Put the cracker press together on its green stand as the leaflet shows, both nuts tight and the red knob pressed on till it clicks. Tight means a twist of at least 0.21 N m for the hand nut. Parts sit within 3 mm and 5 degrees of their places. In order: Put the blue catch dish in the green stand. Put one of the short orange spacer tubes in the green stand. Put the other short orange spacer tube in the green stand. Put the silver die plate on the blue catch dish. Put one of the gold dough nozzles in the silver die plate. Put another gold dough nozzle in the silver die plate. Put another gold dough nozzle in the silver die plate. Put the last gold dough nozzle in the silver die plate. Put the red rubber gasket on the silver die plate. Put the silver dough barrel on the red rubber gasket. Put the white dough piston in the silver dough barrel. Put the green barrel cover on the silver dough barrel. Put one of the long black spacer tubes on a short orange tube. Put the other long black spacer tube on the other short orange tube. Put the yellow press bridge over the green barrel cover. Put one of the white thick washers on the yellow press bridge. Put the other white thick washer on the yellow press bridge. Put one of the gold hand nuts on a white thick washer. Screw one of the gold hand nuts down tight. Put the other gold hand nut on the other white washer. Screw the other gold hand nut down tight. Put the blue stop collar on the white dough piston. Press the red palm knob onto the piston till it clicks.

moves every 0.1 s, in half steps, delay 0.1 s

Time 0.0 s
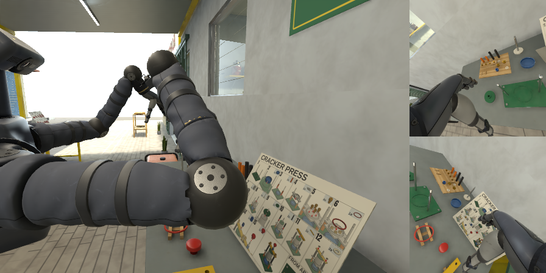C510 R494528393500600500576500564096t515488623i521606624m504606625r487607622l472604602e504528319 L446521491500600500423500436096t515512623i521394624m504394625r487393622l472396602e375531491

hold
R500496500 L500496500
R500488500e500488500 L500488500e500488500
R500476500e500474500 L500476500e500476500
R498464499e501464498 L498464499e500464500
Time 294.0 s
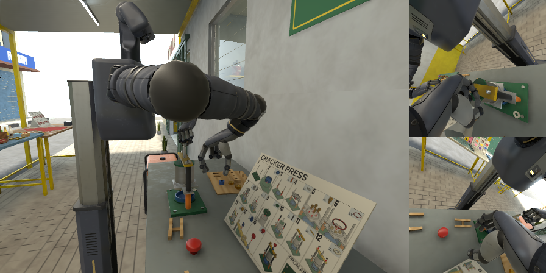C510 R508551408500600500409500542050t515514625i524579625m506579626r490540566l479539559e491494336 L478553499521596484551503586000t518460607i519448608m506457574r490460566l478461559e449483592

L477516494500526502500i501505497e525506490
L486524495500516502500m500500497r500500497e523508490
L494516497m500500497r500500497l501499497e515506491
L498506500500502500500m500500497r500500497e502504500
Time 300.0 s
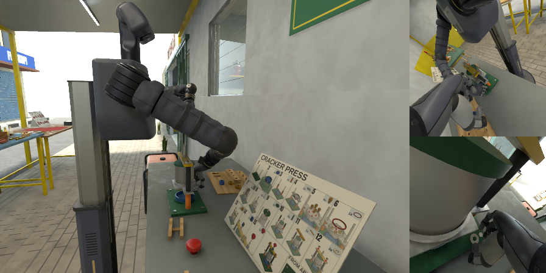C510 R486607501494600493416498555021t517522606i517572608m506543574r490540566l479539560e515530421 L469531553500600500509500600020t516478607i517428608m506457574r490460566l479461560e400492594

R500522498
R498518500
R498512500
R500504500
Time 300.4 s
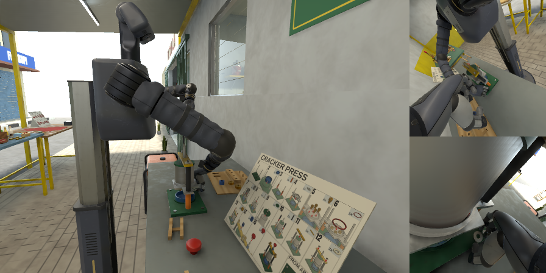C510 R486611500493600493416498555021t517522606i517572608m506543574r490540566l479539560e513532421 L469531553500600500509500600020t516478607i517428608m506457574r490460566l479461560e400492594

hold
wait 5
R498502500t500504500i501496500
Rt500505500i501495500
hold
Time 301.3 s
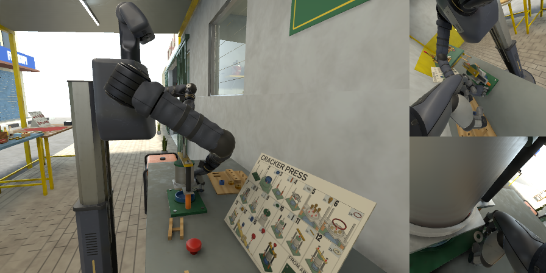C510 R486611501493600493416498555018t517523606i517570607m506543574r490540566l479539560e513533422 L469531553500600500509500600020t516478607i517428608m506457574r490460566l479461560e400492594

Ri500495500
Ri500495500
Rt500502500
Rt501503500i501495500
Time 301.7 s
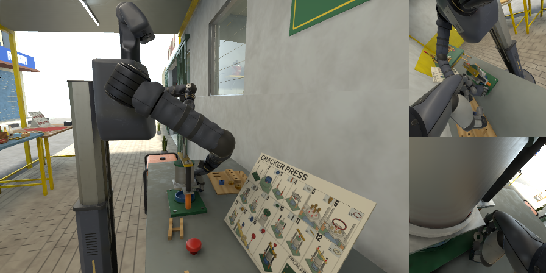C510 R486611501494600493416498555012t517527606i518564608m506543574r490540566l479539560e513533422 L469531553500600500509500600020t516478607i517428608m506457574r490460566l479461560e400492594

Rt500499500i500499500
R500502500t500502500i500497499m500500499r500500498l500500499
R500502500t500503499m500500497r500500497l501500497
Rt500504499i501496498
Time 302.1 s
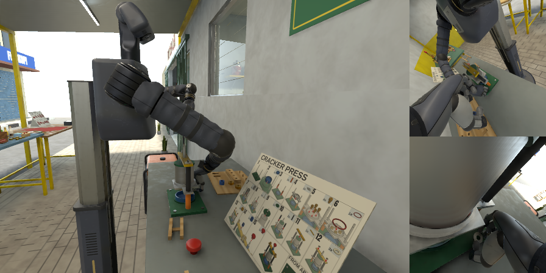C510 R486611501494600493416498555012t517527606i518563608m506543574r490540566l478539560e513533422 L469531553500600500509500600020t516478607i517428608m506457574r490460566l479461560e400492594

Rm500500497r500500497
Rm500500497r500500497l500500498
Rm500500497l500500498
Rm500500497r500500497l500500498
R500498500m500500497r500500497l500501498
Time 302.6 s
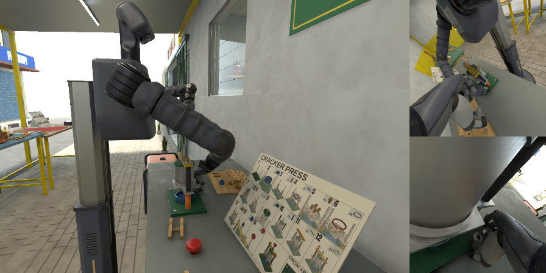C510 R486611501494600493416498555011t518528606i518564608m506543569r490540562l479540556e513532422 L469531553500600500509500600020t516478607i517428608m506457574r490460566l479461560e400492594

R500494500
R500488500m500501498r500501498l500501498
R500482500
R500480500
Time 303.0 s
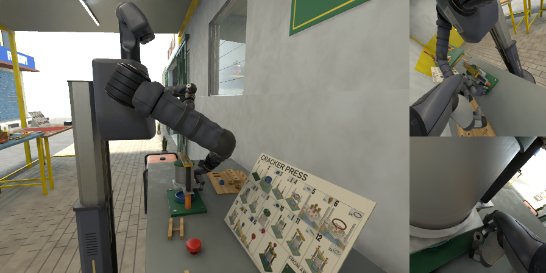C510 R486610501494600493416498555011t518528607i518564608m506544566r490540559l478541553e514532421 L469531553500600500509500600020t516478607i517428608m506457574r490460566l479461560e400492594

R500480498m500500499r500501499
R500486498
hold
hold
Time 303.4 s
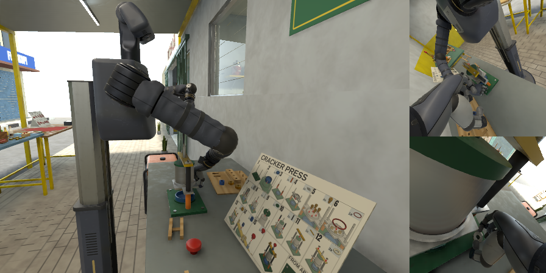C510 R486606501494600493416498555011t518528607i518564608m506544565r490541558l478541553e515530421 L469531553500600500509500600020t516478607i517428608m506457574r490460566l479461560e400492594

hold
R498484500
R498464500
R500436500
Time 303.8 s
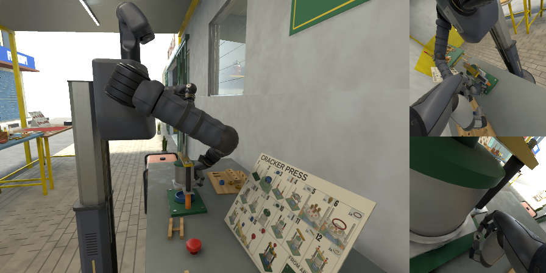C510 R486605501493600493416498555011t518528607i518564608m506544565r490542558l478541553e516529420 L469531553500600500509500600020t516478607i517428608m506457574r490460566l479461560e400492594

R500412500
R500400500
R500398500
R500396500
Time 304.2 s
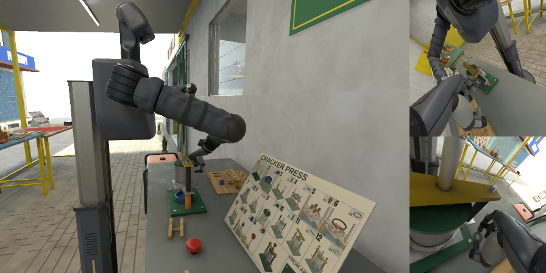C510 R486584501494600493416499555011t518528607i518564608m506544565r490542558l478541553e521519418 L469531553500600500509500600020t516478607i517428608m506457574r490460566l479461560e400492594

R498396500
R486400497498506502500
R470410495498512502500
R447438491498520502500
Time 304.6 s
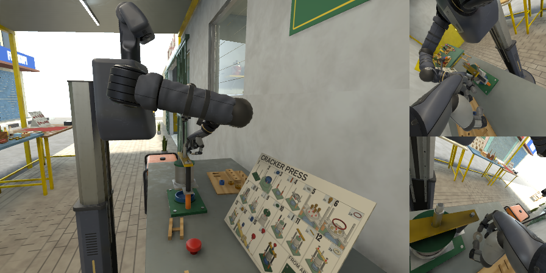C510 R484561500493600493418499557011t518528607i518564608m506544565r490542558l478541553e525507416 L469531553500600500509500600020t516478607i517428608m506457574r490460566l479461560e400492594

R429468487498526502500
R443496490498522502500
R468512495498512500500
R488512499
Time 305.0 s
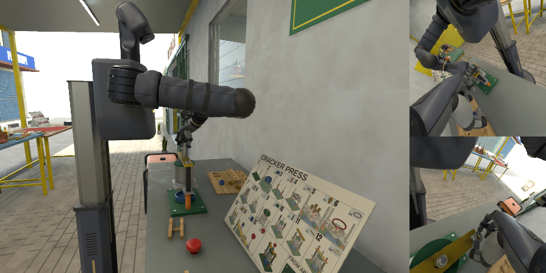C510 R472556498492599492428499569011t518528607i518564608m506544565r490542558l478541553e527500415 L469531553500600500509500600020t516478607i517428608m506457574r490460566l479461560e400492594

R498506500500502502500
hold
hold
hold
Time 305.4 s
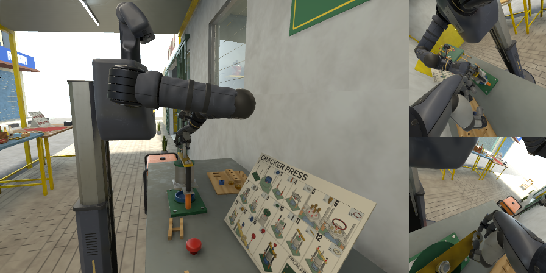C510 R471557498491599492429499571011t518528607i518564608m506544565r490542558l478541553e526500415 L469531553500600500509500600020t516478607i517428608m506457574r490460566l479461560e400492594

hold
hold
R500502498500500498500
R500504498
R500508498t498502498r499501500
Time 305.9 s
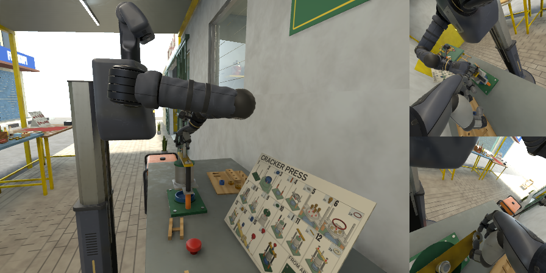C510 R471557498491599492429499571011t518528607i518564608m506544565r490542558l478541553e526500415 L469531553500600500509500600020t516478607i517428608m506457574r490460566l479461560e400492594

R500512498
hold
R500504500
hold
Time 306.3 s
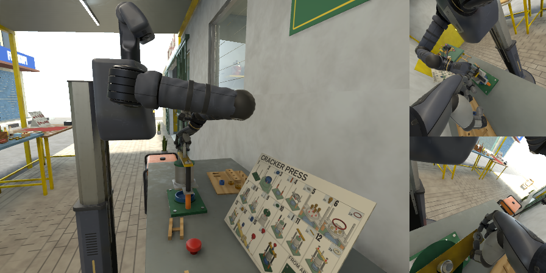C510 R471559498492599492429500570011t517529606i518564608m506544565r490542558l478541553e526501415 L469531553500600500509500600020t516478607i517428608m506457574r490460566l479461560e400492594

R500500500
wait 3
R500502498
hold
R498506498
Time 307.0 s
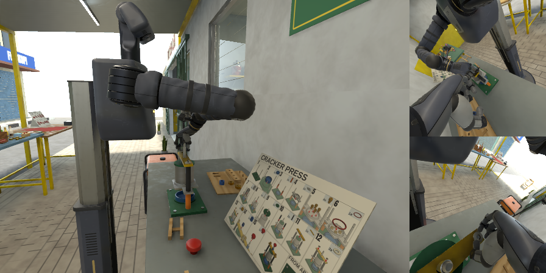C510 R471560498492599492429500570011t517529606i518564608m506544565r490542558l478541553e526501415 L469531553500600500509500600020t516478607i517428608m506457574r490460566l479461560e400492594

R498508498i500496499
R500506500t500501500i500499500
R500504500t500499500i500501500
Rt500497500i500502499
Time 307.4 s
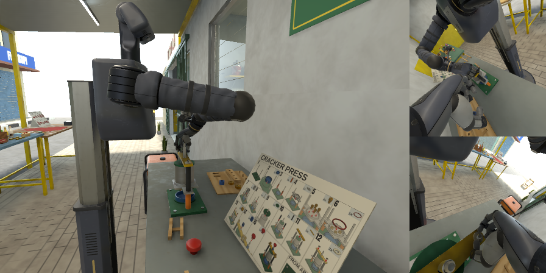C510 R471561498492599492429500570011t517529606i517565609m506544565r490542558l478541553e526502415 L469531553500600500509500600020t516478607i517428608m506457574r490460566l479461560e400492594

Rt500495501i500504499
Rt499494501i499507500m500499504r500499502l500500502
Rt500496500i499505500m500500506r500498504
Rm500500506l501498505
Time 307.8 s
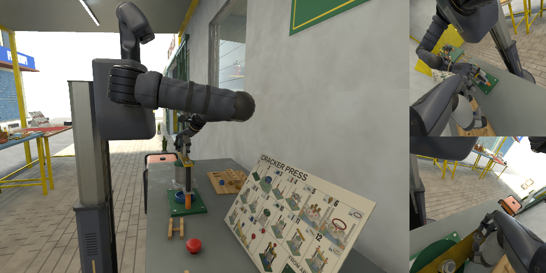C510 R471561497492599492429500570016t517525607i518567608m506544565r490542558l478541553e526502415 L469531553500600500509500600020t516478607i517428608m506457574r490460566l479461560e400492594

R500498500m500500505r501498504l501499504
R500488500m500500504l501499504
R500478500r500500502l500500502
R500474498r500500502l500500502
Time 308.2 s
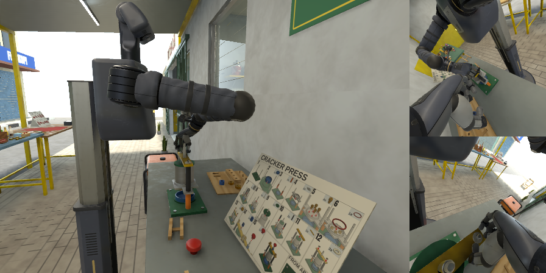C510 R471560498492599492429500570020t517522606i517571608m506543573r490539563l479539558e526502415 L469531553500600500509500600020t516478607i517428608m506457574r490460566l479461560e400492594

R500476498
R500484500r500500502
Rr500501501
hold
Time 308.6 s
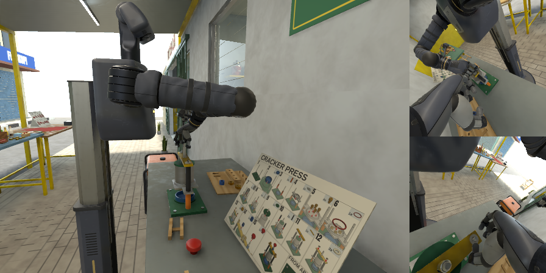C510 R471555497492599492429500570021t517522606i517571608m506544574r490539565l479539560e527499414 L469531553500600500509500600020t516478607i517428608m506457574r490460566l479461560e400492594

hold
Rt500500501i500501502m500500501
Rt501495508i500508510m499501512
Rt502483516i501521517m499514535
Rt500472516i504529514m499537547
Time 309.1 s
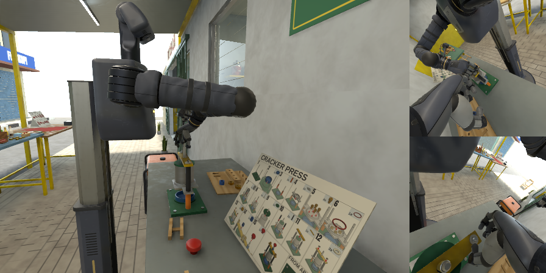C510 R471555497492599492429500570026t517520611i516576615m506543581r490540566l479539560e527499414 L469531553500600500509500600020t516478607i517428608m506457574r490460566l479461560e400492594

Rt500472509i507524506m501557538
Rt498482501i504510500m501544517
Rt498492498i504504499m501527502
Rt498497499m501512499
